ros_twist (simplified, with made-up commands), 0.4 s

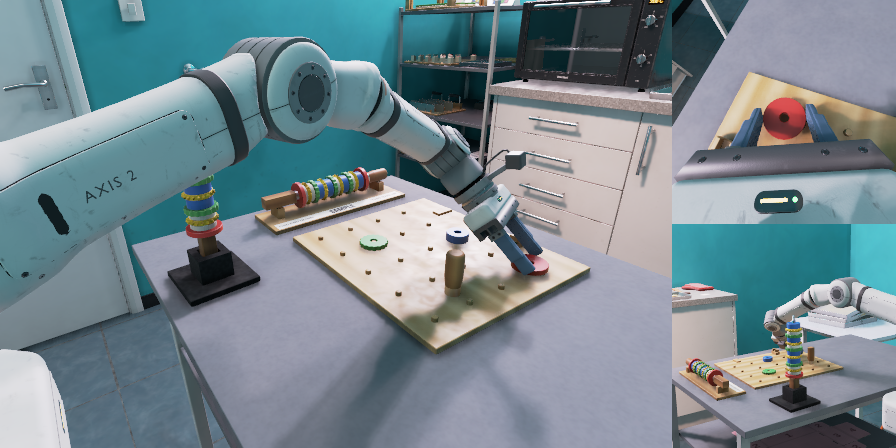R 838 4 31, 26 -66 -71, -93 -37 0, 57. Base. Camera 227 -328 389, 51 75 -42, 81 -58 -4

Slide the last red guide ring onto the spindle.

twist: {linear: {x: -0.087, y: 0.067, z: 0.161}, angular: {x: 0.00, y: 0.00, z: 0.00}}
gripper: {position: 0.047}
cmd_vel: {linear: {x: 0.000, y: 0.000}, angular: {z: 0.000}}
